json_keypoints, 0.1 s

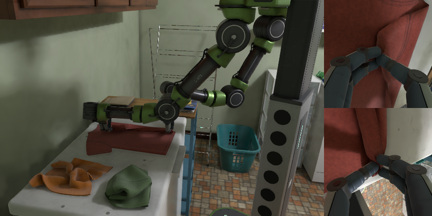R 411 136 885, 21 -46 -86, 36 -79 50, 0, tips 0 -8 144, 12 6 146, -12 6 146. L 656 334 888, 20 -45 -87, 36 -79 50, 0, tips 0 6 143, 12 -4 145, -12 -4 146. Base. Camera -333 1198 1496, 56 -75 -36, -80 -60 2
{"right": {"points": [385.1, 190.8, 988.9, 407.0, 144.0, 880.1, 414.2, 128.3, 890.2], "thumb": [0.0, -7.9, 144.1], "index": [11.5, 6.1, 145.9], "middle": [-11.5, 6.3, 145.6]}, "left": {"points": [631.9, 388.6, 992.6, 660.0, 326.4, 893.4, 652.8, 342.1, 883.5], "thumb": [0.0, 6.0, 143.5], "index": [11.5, -4.1, 145.0], "middle": [-11.5, -3.8, 145.8]}, "base": [0.0, 0.0, 0.000]}

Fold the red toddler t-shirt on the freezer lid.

{"right": {"points": [385.3, 191.2, 992.2, 402.0, 155.7, 876.3, 419.4, 117.6, 900.5], "thumb": [0.0, -24.9, 146.1], "index": [11.5, 23.1, 146.9], "middle": [-11.5, 23.3, 146.6]}, "left": {"points": [631.2, 388.7, 995.3, 665.2, 313.9, 904.1, 646.3, 354.7, 878.3], "thumb": [0.0, 27.0, 145.5], "index": [11.5, -25.1, 146.1], "middle": [-11.5, -24.8, 145.9]}}
